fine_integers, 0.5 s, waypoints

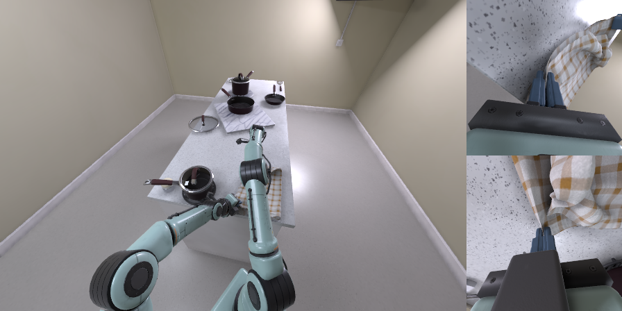R 356 -606 952, 5 3 -100, -51 86 0, 2. L 254 -369 921, 0 -70 -71, -14 -71 69, 7. Camera 10 -61 1623, 48 -54 -69, -75 -67 0
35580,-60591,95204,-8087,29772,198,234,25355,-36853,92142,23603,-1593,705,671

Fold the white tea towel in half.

34778,-60421,98129,-8084,29783,227,0,25331,-36812,91834,23657,-1605,700,551
